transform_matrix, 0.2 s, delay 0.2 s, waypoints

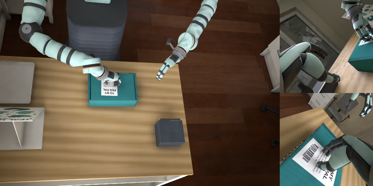R 501 61 86, 1 -1 -100, 2 100 -1, 26, tips 13 20 105, 18 59 105, 3 58 105. L 495 285 171, 45 -36 -82, -64 51 -58, 60, tips 13 -3 105, 18 -75 105, 3 -76 106. Base. Camera 1066 -64 1221, -40 21 -89, 7 98 19
right matrix: -1.000 0.015 0.006 0.501 0.015 1.000 -0.008 0.061 -0.006 -0.008 -1.000 0.086; gripper: 0.026; thumb: 0.013 0.020 0.105; index: 0.018 0.059 0.105; middle: 0.003 0.058 0.105
left matrix: -0.621 -0.639 0.453 0.495 -0.784 0.507 -0.359 0.285 0.000 -0.578 -0.816 0.171; gripper: 0.060; thumb: 0.013 -0.003 0.105; index: 0.018 -0.075 0.105; middle: 0.003 -0.076 0.106
base: 0.000 0.000 0.000

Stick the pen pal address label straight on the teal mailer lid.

right matrix: -1.000 0.012 0.005 0.484 0.012 1.000 0.000 0.047 -0.005 0.000 -1.000 0.088; thumb: 0.012 0.020 0.105; index: 0.018 0.058 0.105; middle: 0.003 0.059 0.105
left matrix: -0.618 -0.641 0.455 0.495 -0.787 0.503 -0.359 0.285 0.001 -0.580 -0.815 0.171; thumb: 0.013 -0.004 0.105
